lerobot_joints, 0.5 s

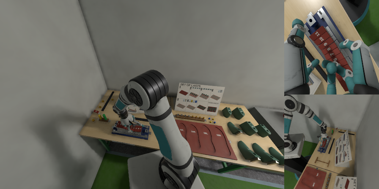R joints -30 28 119 -13 44 -27, 433 171 881, -7 -23 -97, 37 90 -24, 81, tips 0 -108 138, 45 -14 146, -9 -13 117, 13 -18 90, -45 -14 147. Torso joints 683. Base. Camera 22 170 1634, 70 -16 -69, -23 -97 0
{"j1.pos": -30.2, "j2.pos": 27.8, "j3.pos": 119.3, "j4.pos": -13.5, "j5.pos": 44.1, "j6.pos": -26.8, "grip.pos": 51, "thumb_x.pos": 0.0, "thumb_y.pos": -107.6, "thumb_z.pos": 137.6, "index_x.pos": 44.5, "index_y.pos": -14.4, "index_z.pos": 146.3, "middle_x.pos": -9.1, "middle_y.pos": -12.5, "middle_z.pos": 116.5, "ring_x.pos": 12.6, "ring_y.pos": -17.7, "ring_z.pos": 90.3, "little_x.pos": -45.1, "little_y.pos": -14.1, "little_z.pos": 146.6, "t1.pos": 683.2, "forward.pos": 0.0, "left.pos": 0.0, "turn_left.pos": 0.0}

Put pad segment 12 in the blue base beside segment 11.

{"j1.pos": -31.4, "j2.pos": 25.3, "j3.pos": 113.3, "j4.pos": -10.2, "j5.pos": 50.6, "j6.pos": -36.1, "grip.pos": 51, "thumb_x.pos": 0.0, "thumb_y.pos": -107.1, "thumb_z.pos": 137.2, "index_x.pos": 44.3, "index_y.pos": -14.5, "index_z.pos": 146.3, "middle_x.pos": -10.2, "middle_y.pos": -14.2, "middle_z.pos": 113.0, "ring_x.pos": 12.2, "ring_y.pos": -16.8, "ring_z.pos": 93.1, "little_x.pos": -45.4, "little_y.pos": -14.3, "little_z.pos": 146.5, "t1.pos": 683.1, "forward.pos": -0.1, "left.pos": -0.1, "turn_left.pos": 0.0}
